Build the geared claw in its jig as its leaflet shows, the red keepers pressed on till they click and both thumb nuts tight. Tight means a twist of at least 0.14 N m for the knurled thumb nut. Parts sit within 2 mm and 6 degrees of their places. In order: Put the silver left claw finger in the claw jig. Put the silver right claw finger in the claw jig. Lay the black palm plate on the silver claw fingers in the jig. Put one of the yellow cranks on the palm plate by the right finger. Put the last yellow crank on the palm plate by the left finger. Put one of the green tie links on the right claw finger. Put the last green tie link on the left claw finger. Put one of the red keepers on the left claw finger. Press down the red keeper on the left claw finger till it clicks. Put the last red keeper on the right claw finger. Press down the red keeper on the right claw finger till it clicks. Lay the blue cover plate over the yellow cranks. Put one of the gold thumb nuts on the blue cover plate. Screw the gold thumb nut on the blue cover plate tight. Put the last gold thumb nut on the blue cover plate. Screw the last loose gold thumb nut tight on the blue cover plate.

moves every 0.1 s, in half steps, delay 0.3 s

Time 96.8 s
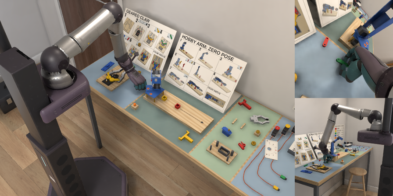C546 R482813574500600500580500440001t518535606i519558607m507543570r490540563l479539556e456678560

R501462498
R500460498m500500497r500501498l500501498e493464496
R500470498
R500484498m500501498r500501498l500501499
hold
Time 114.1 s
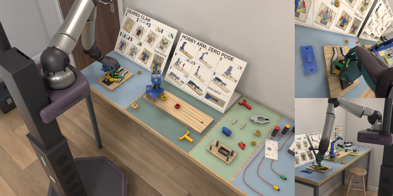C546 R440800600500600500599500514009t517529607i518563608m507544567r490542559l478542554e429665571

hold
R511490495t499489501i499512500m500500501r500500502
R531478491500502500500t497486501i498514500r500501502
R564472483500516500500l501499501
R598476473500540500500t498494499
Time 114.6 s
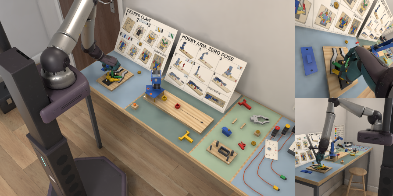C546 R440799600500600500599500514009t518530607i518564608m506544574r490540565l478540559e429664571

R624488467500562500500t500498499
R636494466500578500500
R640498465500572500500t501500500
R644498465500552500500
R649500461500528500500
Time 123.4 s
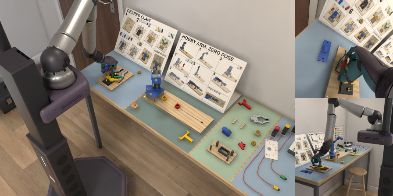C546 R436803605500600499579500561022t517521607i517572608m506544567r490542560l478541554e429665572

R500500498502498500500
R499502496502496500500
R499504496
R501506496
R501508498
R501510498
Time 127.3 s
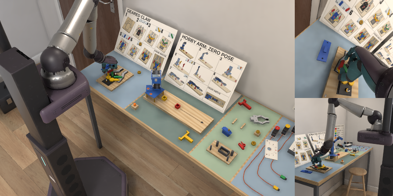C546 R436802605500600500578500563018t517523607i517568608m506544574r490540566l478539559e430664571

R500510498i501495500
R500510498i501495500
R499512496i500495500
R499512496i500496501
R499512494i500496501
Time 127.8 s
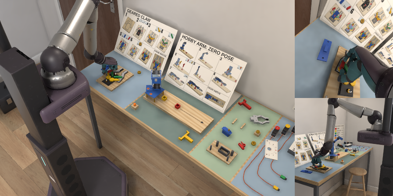C546 R436804605500600500578499563018t516519607i518560608m506544574r490540566l478539559e430667572

hold
Ri500496501
Ri500499501
Rt500505499i500498500m500500499r500500499
Rt501507498i501498499m500500497r500500497l501501498
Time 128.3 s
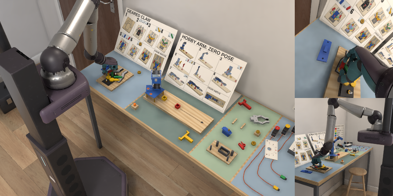C546 R437804605501600501578499563018t516518607i519556607m506544574r490540566l478539559e430667572

Rt501505499i500499501
R499502496i500499501m500500497r500500497l501500497
R501490498t500503499m500500497r500501498l500500498
R501480498e504482493
R501470498t501506498i501496500m500500497r500501498l500501498
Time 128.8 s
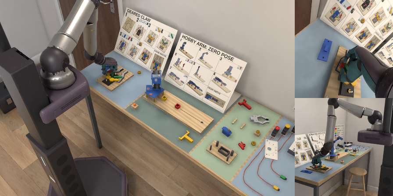C546 R436805605500600501578499563013t516521607i519555605m506544571r490540564l479540557e430668572

R501464498t501506498i501495499r500501497
R501462498t501507498i501494498m500500498l500501498
R501472498t500507498i500494498m500500498r500501498l500500498
Rt500507498i500494498m500501498r500501498l500500498
R500494498t501508498i501494498m500501498r500501498
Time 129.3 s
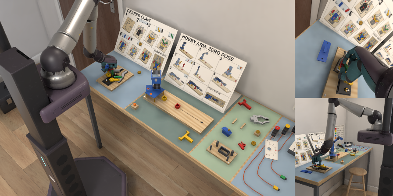C546 R436800605500600500578500563005t517527606i520550605m506544567r490541560l478541554e430664571

Rt501508498i501494497m500501498r500501498l500501499
Rt501507498l500501499
Rt500507497i501494496r500501499
Rt500508496m500500499
R504500499r500500499
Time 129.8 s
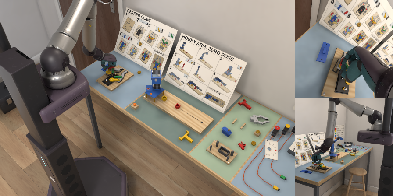C546 R436797604500600500578500563000t518535605i520546606m506545564r490543557l478541552e430660569

R501504496505500495500
R499508494508498490500
R496514491511498487500
R496514491513498485500
R496514491515498484500
R496514491515498486500
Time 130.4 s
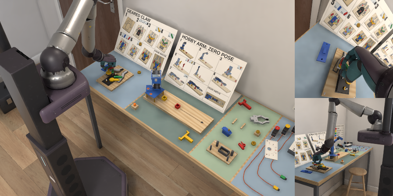C546 R435798604503600503577496564000t518535605i520546606m506545563r490543556l478542551e429661570

R496512493513498487500
R496510493510498489500
hold
hold
hold
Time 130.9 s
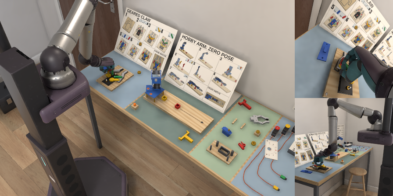C546 R435801603513598513575482564000t518535605i520546606m506545563r490543556l478542551e427669573

R501500498498496499500
R503500495497494497500
R503500495497494497500
hold
R501502498
R501504496503500497500
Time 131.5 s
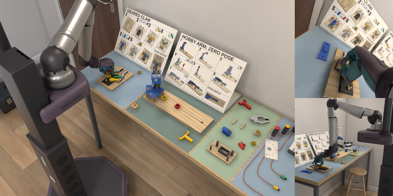C546 R435802603515598514573479565000t518536605i520546606m506545563r490543556l478542551e426671575

R499504496505500495500
R499504496505500495500
R499502496503500497500
hold
hold
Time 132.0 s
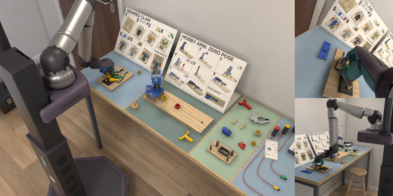C546 R435802602517597515572477566000t518536605i520546606m506545563r490543556l478542551e425672575

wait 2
R500502498501500498500
R500504498505500497500
R499504496505500495500t500506497i501494495
R499504496505500495500t500503499i501497498l500500499
Rt500502499
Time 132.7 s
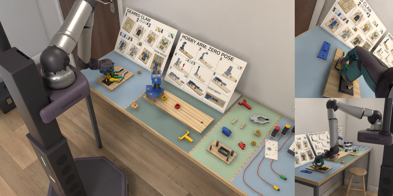C546 R435803602519597516571475566000t518536605i520546606m506545563r490543556l478542551e424674576

R500502498t500503498i501496497
Rt500504498l501500500
Rt500505498i501495496
Rt500506497i501494495
Rt501507497i502493495
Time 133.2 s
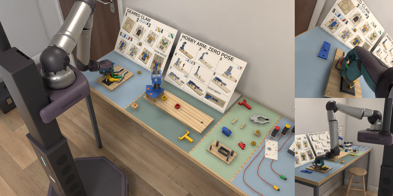C546 R434804602521596519570471565000t518536606i520546606m506545563r490543556l478542550e423676576

Rt501507496
Rt500507498i501493495
Rt500504498i500499497m500500502r500499502l500499501
Rt500497500i499511501m500499504r500499504l501499503
Rt500494501i498515501m500497508r500498508l501498507
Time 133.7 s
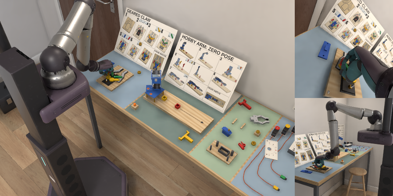C546 R434804602521596519570471565000t518536605i520546606m506545563r490543556l478542551e423677577

Rt500494502i498515502m500499509l500499505
Rt500495501i499511501l500499503
Rr500500502l500500502
Rm500500502r500500502
Rm500500501l500500502
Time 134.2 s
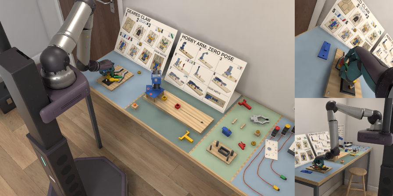C546 R435804602521596519570471565007t518530607i518562607m506543572r490541564l479540557e423677577

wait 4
R501496498
R501494498
R501488496
R499486496
R500488498
hold
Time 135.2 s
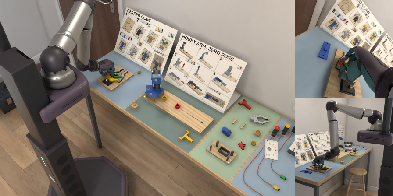C546 R435803602521596519570471565011t518529606i518566608m506543574r490541566l478539559e423676576

hold
hold
R500466498t498489501i498511500
R500428498500502500500t497488501i498512500
R500384498500512502500
R500362492499524504500t499496500
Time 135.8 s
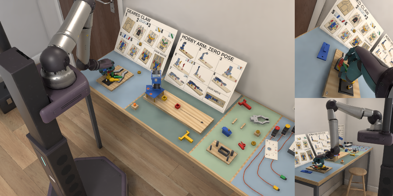C546 R435802602521596519570471565011t518529606i518566608m506543574r490541566l478539559e423675576

R501358471497538505500
R505370441496550507500
R506408404494562510500t501499500
R510446376494572512500
R513478360497580513500
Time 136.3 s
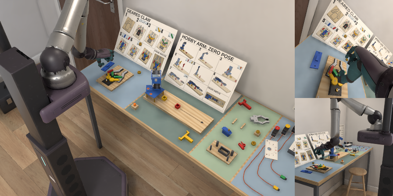C546 R435780601522596516578473557029t515516607i516578608m506543574r490541566l478539559e422652568

R514492355497584513500
R512498356499588513500
R512500356499588515500e548490468
R512502356501590514500
R514502357503588514500
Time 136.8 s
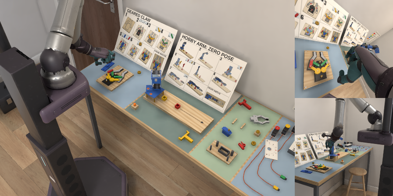C546 R437768577518598503598481511030t516516607i516578608m506543574r490541566l478539559e423638558

R514500355505586513500
R513500351507582511500
R514500347506578509500
R515500345506570509500
R517500342506560507500
